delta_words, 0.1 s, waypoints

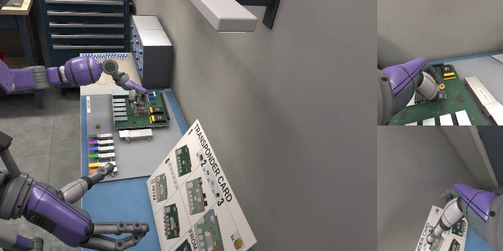R -60 401 309, 72 27 64, 57 30 -76, 96, tips 15 -12 123, 21 106 124, 4 106 125, -13 107 122. L -120 763 1050, 17 85 -49, -95 0 -32, 10, tips 14 -29 124, 16 -64 125, 7 -44 65, -10 -42 57. Base. Camera 815, 7 61 79, 99 -11 0

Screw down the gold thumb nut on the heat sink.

R right 0 tipaway 0 L right 1 near 1 ccw 13 close 1t501501500i500500500m500500503r500501504 B500500500
